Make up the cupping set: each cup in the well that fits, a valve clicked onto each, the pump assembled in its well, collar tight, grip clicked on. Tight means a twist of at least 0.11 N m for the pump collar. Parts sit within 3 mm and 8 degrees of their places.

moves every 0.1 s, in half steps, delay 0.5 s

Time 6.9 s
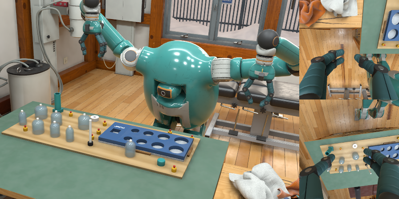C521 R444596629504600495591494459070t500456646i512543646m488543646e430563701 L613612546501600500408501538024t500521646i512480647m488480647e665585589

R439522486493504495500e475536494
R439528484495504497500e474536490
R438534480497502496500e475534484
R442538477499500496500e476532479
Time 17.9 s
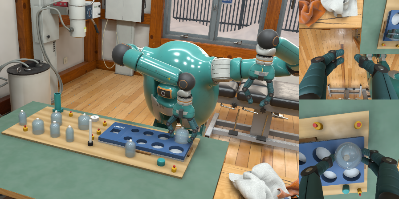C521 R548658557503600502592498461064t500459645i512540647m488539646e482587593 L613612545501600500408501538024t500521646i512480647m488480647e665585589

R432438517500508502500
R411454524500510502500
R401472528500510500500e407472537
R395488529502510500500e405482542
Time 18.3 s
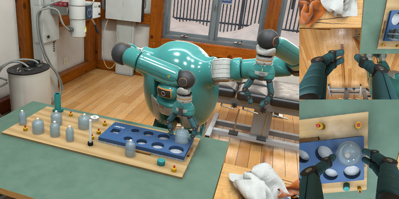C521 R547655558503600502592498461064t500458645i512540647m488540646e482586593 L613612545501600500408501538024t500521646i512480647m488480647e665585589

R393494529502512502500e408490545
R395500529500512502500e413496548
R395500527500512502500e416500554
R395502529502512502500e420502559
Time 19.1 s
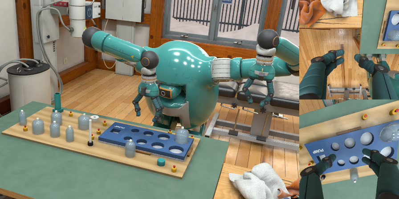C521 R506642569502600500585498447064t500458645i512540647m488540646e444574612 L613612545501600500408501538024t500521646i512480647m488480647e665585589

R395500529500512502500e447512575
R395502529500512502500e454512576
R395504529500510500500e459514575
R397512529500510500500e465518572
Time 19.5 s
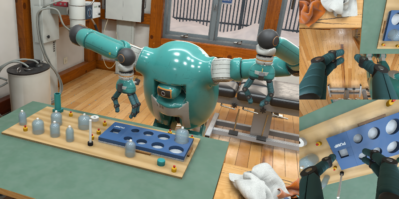C521 R486642575502600500581499441064t500458645i512540647m488540646e432575623 L613612545501600500408501538024t500521646i512480647m488480647e665585589

R403518528500510502500e474516563
R431526521502508502500
R459528511
R483520505500502502500
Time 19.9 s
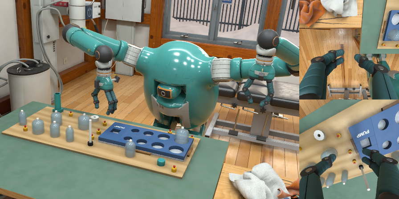C521 R460643582502600500575499434064t500458645i512540647m488540646e418578644 L613612545501600500408501538024t500521646i512480647m488480647e665585589

hold
hold
hold
hold
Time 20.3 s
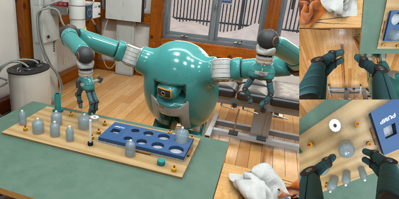C521 R444648587502600500571499430065t500458645i512540647m488540646e414582654 L613612546501600500408501538024t500521646i512480647m488480647e665585589

R500512500
R498526502500500498500
R499542504
R500546502
R502538500
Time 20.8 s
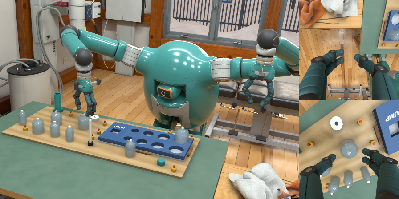C521 R444648587501600500571500429065t500458645i512540647m488540646e414582655 L613612545501600500408501538024t500521646i512480647m488480647e665585589

R500524500
R500512500
R500504500
hold
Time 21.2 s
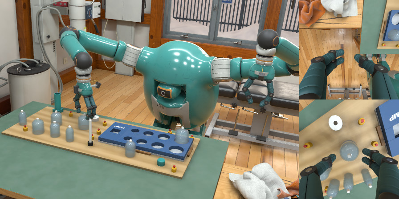C521 R443654588501600500571499429065t500458645i512540647m488540646e413584655 L613612545501600500408501538024t500521646i512480647m488480647e665585589

hold
Rt500504500i500496500m500496500
Rt500511500i500489500m500489500
Rt500504500i500497500m500497500
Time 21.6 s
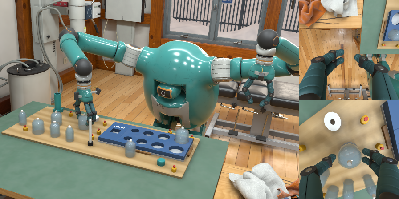C521 R444660588502600500571499429065t500458645i512540647m488540646e413586654 L613612545501600500408501538024t500521646i512480647m488480647e665585589

Rt500502500i500498500m500498500
Rt500503499i500498499m500498500
Rt500509498i500493499m500494499
Rt500514498i500490499m500490499
Rt500514497i500489498m500489498
R500496500
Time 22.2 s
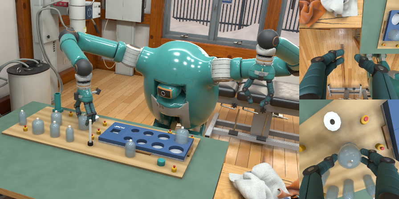C521 R444660588502600500570499429054t500464646i512535647m488535646e413586654 L613612545501600500408501538024t500521646i512480647m488480647e665585589

R508480497t500513497i500489498m500489498
R519462491
R547458476
R573466462e527476439
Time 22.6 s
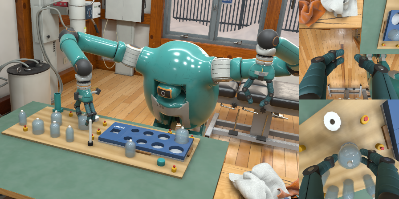C521 R444660587502600500570499429050t500466645i512533646m488534646e413586654 L613612545501600500408501538024t500521646i512480647m488480647e665585589

R590476453
R594486453
R594492455
R594494455e549488425
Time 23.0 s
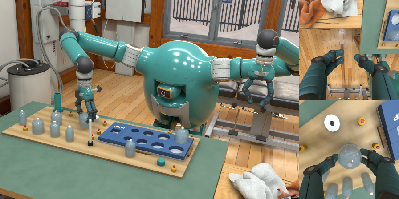C521 R447654586502600500570499429050t500466645i512533646m488534646e414584651 L613612545501600500408501538024t500521646i512480647m488480647e665585589

R594498453e559488424
R596500452e561494427
R596500454e566498431
R594500455e570502434
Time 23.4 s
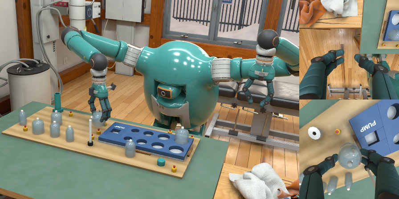C521 R463650577501600501571500429050t500466645i512533646m488534646e420581637 L613612545501600500408501538024t500521646i512480647m488480647e665585589

R596502452e575506437
R594504453498500498500e578508443
R596504454e583508448
R594504455e588510453
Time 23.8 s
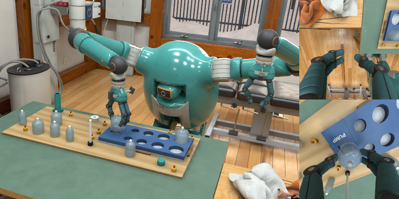C521 R486649566501600501570500429050t500466645i512533646m488534646e436579616 L613612545501600500408501538024t500521646i512480647m488480647e665585589

R594502455e591512459
R594502455e596516464
R594502455e600520470
R586504458e601524476
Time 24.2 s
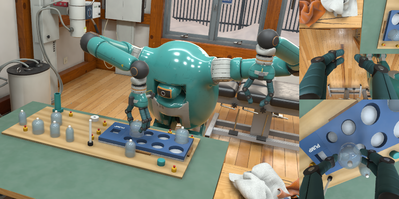C521 R507650555502600501570499429050t500466645i512533646m488534646e454580603 L613612545501600500408501538024t500521646i512480647m488480647e665585589

R568504467
R545504479
R522502488
hold
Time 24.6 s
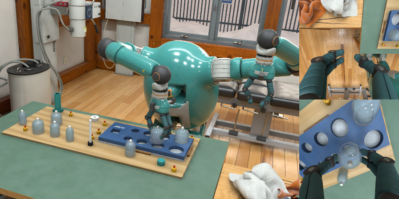C521 R525650547502600501570499429050t500466645i512533646m488534646e470583596 L613612545501600500408501538024t500521646i512480647m488480647e665585589

hold
hold
R500506500
R500512502500500498500
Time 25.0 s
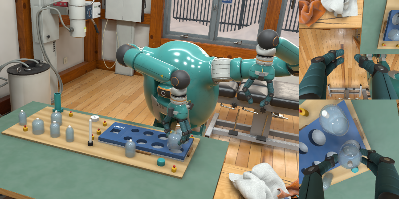C521 R541651539502600501571499429050t500466645i512533646m488534646e489588593 L613612545501600500408501538024t500521646i512480647m488480647e665585589

R500518502
R500522502
R500524500
R500522500
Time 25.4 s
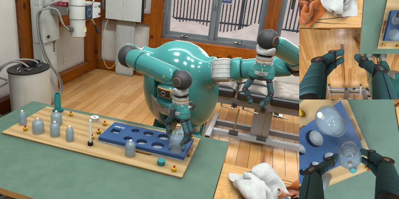C521 R541651539502600500571499429050t500466645i512533646m488534646e489588593 L613612545501600500408501538024t500521646i512480647m488480647e665585589

R500514500
hold
hold
Rt500507499i500494499m500494499
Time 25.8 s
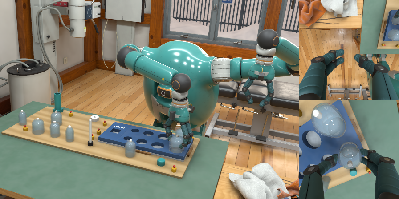C521 R541655539503600500571498429050t500466645i512533646m488534646e488590592 L613612545501600500408501538024t500521646i512480647m488480647e665585589

Rt500499500i500499500m500499500
Rt500498500i500502500m500502500
Rt500497500i500503500m500503500
Rt500497500i500504500m500504500
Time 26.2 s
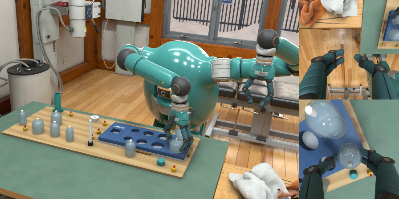C521 R541658539503600500570498429052t500465645i512534646m488534646e488591592 L613612545501600500408501538024t500521646i512480647m488480647e665585589

Rt500494500i500506500m500506500
Rt500495500m500504500
Ri500503500
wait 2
R498486498
R494466499
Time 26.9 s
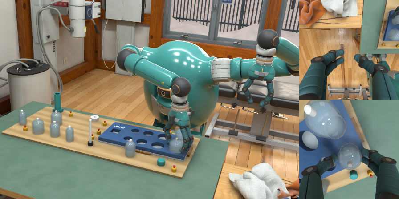C521 R541658539503600500570498429061t500461645i512538646m488539646e488592592 L613612545501600500408501538024t500521646i512480647m488480647e665585589

R479450497500502500500e489470506
R461448494500504500500e477466508
R438458492502506502500e459476511
R418474491502506502500e445486509
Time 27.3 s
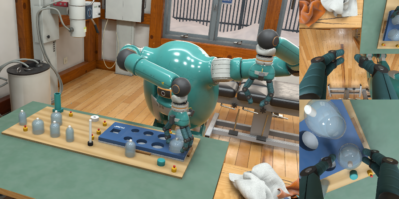C521 R541657539503600500570498429065t500459645i512540646m488540646e488591592 L613612545501600500408501538024t500521646i512480647m488480647e665585589

R405492489500508500500e433492511
R399504488500508500500e431498513
R399508488502508502500e439504514
R401510488502508502500e445508513
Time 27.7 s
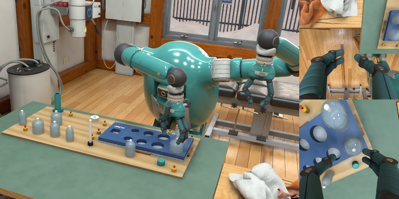C521 R533647538502600500569499427065t500459645i512540646m488540646e482585594 L613612545501600500408501538024t500521646i512480647m488480647e664585589

R415510489500508502500e453510512
R438508492500506502500e469504511
R465506497
R486500498
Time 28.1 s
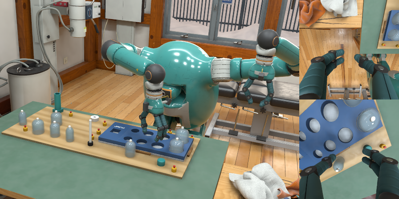C521 R511647536502600501564499423065t500459645i512540646m488540646e468584596 L613612545501600500408501538024t500521646i512480647m488480647e665585589

hold
hold
hold
R502514500t500503500i500498500m500498500
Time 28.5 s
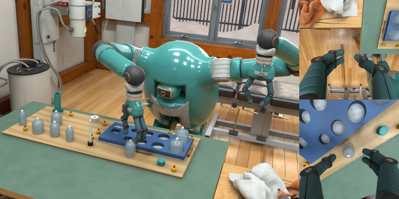C521 R497648534502600501561500421065t500459645i512540646m488540646e461586599 L613612545501600500408501538024t500521646i512480647m488480647e665586589

R502528500498502500500t500514498i500490499m500490499
R502542500t500504500i500497500m500497500
R500546500t500515498i500488499m500488499
R500540502t500496501i500502501m500502501
R500526500m500502501
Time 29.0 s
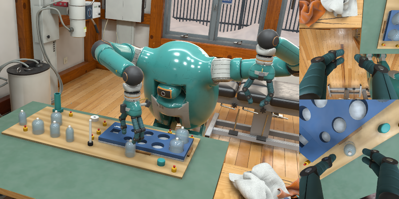C521 R497649534501600501561500421065t500459645i512540646m488540646e460586598 L613612545501600500408501538024t500521646i512480647m488480647e664585589

R500512500
R500504500i500502500
hold
hold
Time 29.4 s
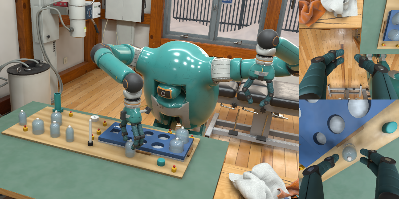C521 R497657534501600500560500420050t500467645i512534646m488534646e460590598 L613612545501600500408501538024t500521646i512480647m488480647e664585589

Rt500508500i500491500m500491500
Rt500512500i500488500m500488500
Rt500512500i500488500m500488500
Rt500502500i500498500m500498500
Rt500505499i500496499m500496499
Rt500510497i500492498m500492498
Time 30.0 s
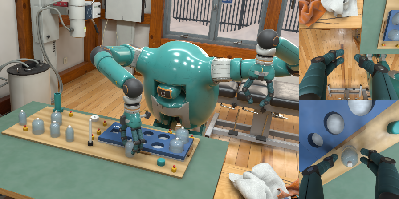C521 R497660534501600500560500420055t500463645i512536647m488535647e459592598 L613612545501600500408501538024t500521646i512480647m488480647e664585589

Rt500513496i500490497m500490497
hold
R500490502t500513496i500489497m500489497
R503470504
R508458513e497470509
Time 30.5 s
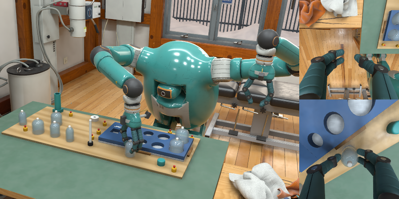C521 R497660534501600500560499420036t500473645i512526647m488526647e459592598 L613612545501600500408501538024t500521646i512480647m488480647e664585589

R517462528e490466514
R528472546500500498500e482470515
R538486563e475474520
R538496563502498498500e482480515
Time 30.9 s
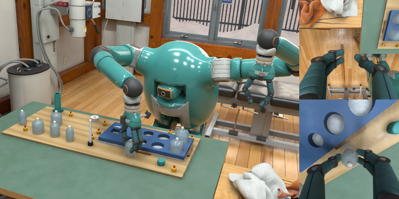C521 R497659534501600500560500420033t500474645i512525646m488524646e459591598 L613612545501600500408501538024t500521646i512480647m488480647e664585589

R530502550
R519504529
R506502513
hold
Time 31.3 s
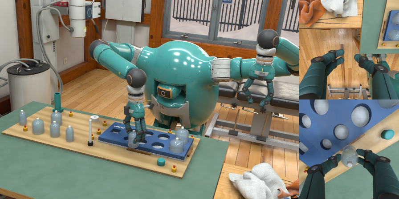C521 R502651542502600500560499420033t500474645i512525646m488524646e455583601 L613612545501600500408501538024t500521646i512480647m488480647e665585589

R500500500
hold
hold
R500508500
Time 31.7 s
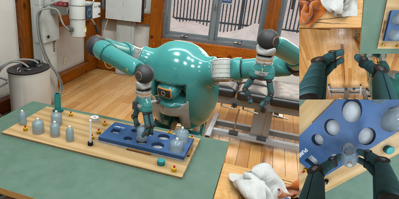C521 R507651551502600500561499421033t500474645i512525646m488524646e454582603 L613612545501600500408501538024t500521646i512480647m488480647e665585589

R500514500
R500520500
R500524500
R500526500
R500522500
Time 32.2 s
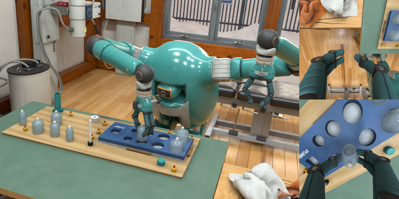C521 R507651551502600501561499421033t500474645i512525646m488524646e454582603 L613612545501600500408501538024t500521646i512480647m488480647e665585589

R500512500
hold
hold
Rt500507498i500495499m500495499
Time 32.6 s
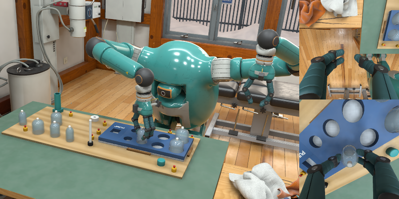C521 R507656551502600501561499421033t500474645i512525646m488524646e454585602 L613612545501600500408501538024t500521646i512480647m488480647e665585589

Rt500500501i500499500m500499500
Rt500498500i500502500m500502500
Rt500497500i500503500m500503500
Rt500497500i500504500m500504500
Rt500495500i500506500m500506500
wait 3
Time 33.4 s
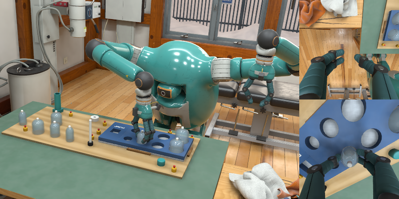C521 R507658551502600501561499421037t500472646i512526647m488526647e454585602 L613612545501600500408501538024t500521646i512480647m488480647e665585589

Rt500499500
R498486500
R494460501500502500500
R478436502500504500500e489464518
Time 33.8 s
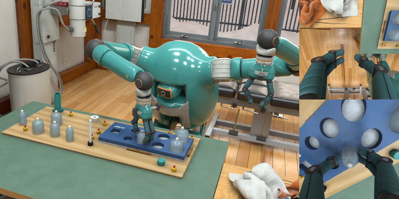C521 R507658551502600501561499421047t500467645i512532647m488532647e454586602 L613612545501600500408501538024t500521646i512480647m488480647e665585589

R454424505500506500500e476458528
R429428509500508500500e456464542
R411444514500510500500e446476545
R401458514500512502500e443484550
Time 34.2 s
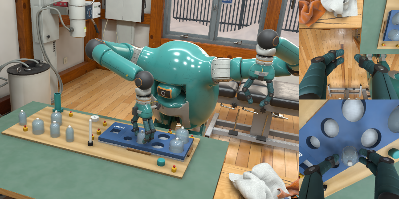C521 R507655551502600501560499420048t500467645i512532647m488532647e453584602 L613612545501600500408501538024t500521646i512480647m488480647e665585589

R397472515502514502500e445494549
R393482515502514500500e447498549
R389490516500514500500
R389494518500514502500
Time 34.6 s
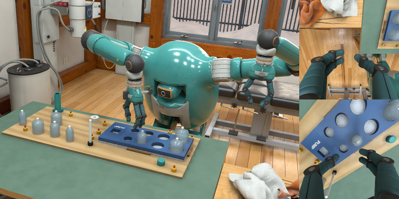C521 R493640553502600500556499417049t500467645i512532647m488532647e444576611 L613612545501600500408501538024t500521646i512480647m488480647e665585589

R391500517502514502500
R391502515500514502500e465508544
R391506515500512502500e470506541
R391510515500512502500e472512537
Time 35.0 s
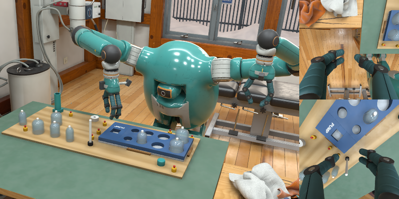C521 R470635557503600500547499412049t500467645i512532647m488532647e433575622 L613612545501600500408501538024t500521646i512480647m488480647e665585589

R393516515500514500500e475514532
R397526515500514500500
R403540516500512502500
R425546512500508502500
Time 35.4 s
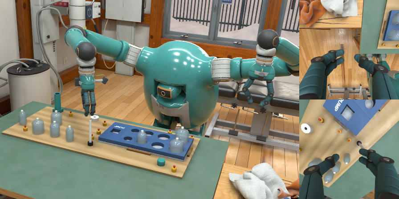C521 R449635560502600500539499408049t500467645i512532647m488532647e426577630 L613612545501600500408501538024t500521646i512480647m488480647e665585589

R457546507500506502500
R482534503
R494516501
hold
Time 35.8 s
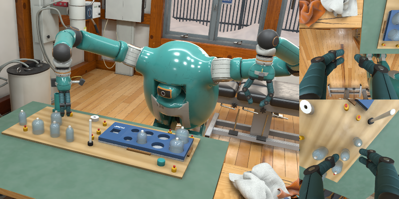C521 R426640563502600500529499404049t500467645i512532647m488532647e420581637 L613612545501600500408501538024t500521646i512480647m488480647e665585589

hold
hold
hold
hold
